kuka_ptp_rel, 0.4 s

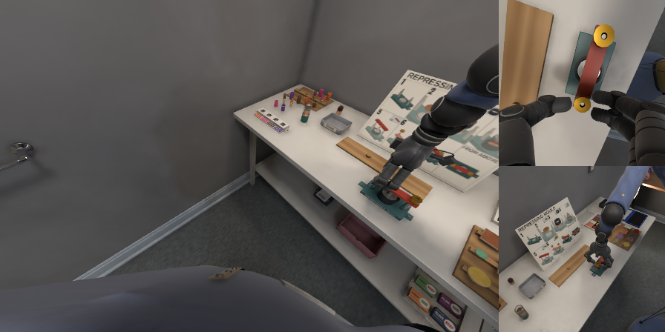R joints -41 129 40 132 -65 15 6, 565 -333 77, 0 0 -100, -91 41 0, 30, tips 0 -27 158, 15 25 160, -15 26 160. Torso joints 534. Base. Camera 128 14 545, 61 18 -77, 27 -96 -1

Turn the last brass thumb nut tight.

PTP_REL {A1 0.81, A2 0.73, A3 -1.24, A4 0.02, A5 1.02, A6 0.21, A7 -40.78}
GRIP(29.7)
SET_torso({t1 -0.8})
